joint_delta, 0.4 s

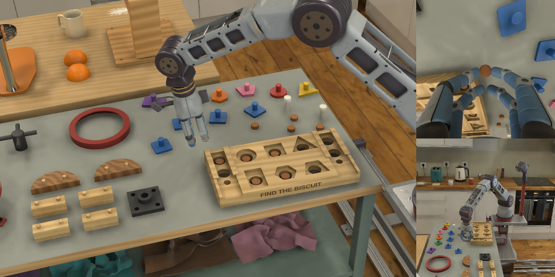R joints 35 45 76 -5 68 65, 799 -384 67, -16 2 -99, -15 -99 0, 17, tips 18 -16 146, 18 17 146, -18 10 145, -18 -9 145. Torso joints 383. Base. Camera 1068 931 1126, -17 -76 -62, -97 26 -5

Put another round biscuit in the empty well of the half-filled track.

R456401681526429642485t500504499i500492498m500499500r500501500
